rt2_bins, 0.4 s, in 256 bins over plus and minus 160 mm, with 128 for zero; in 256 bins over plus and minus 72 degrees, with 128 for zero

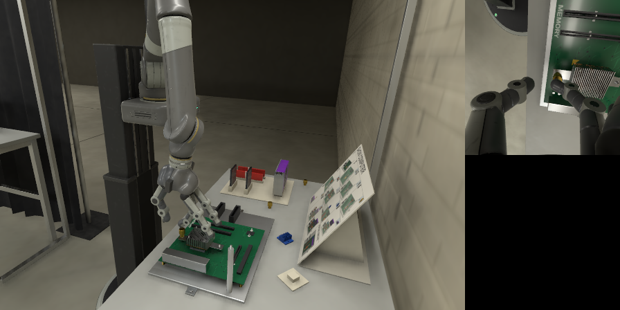R 295 -322 102, -14 -1 -99, 99 4 -14, 26, tips 0 -26 176, 30 125 157, 0 24 178, -30 124 157. Base. Camera 674 -950 566, -29 89 -34, 95 32 3

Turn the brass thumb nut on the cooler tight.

0 135 115 128 128 128 210 212 128 128 128 128 128 128 128 128 128 128 128 128 128 128 128
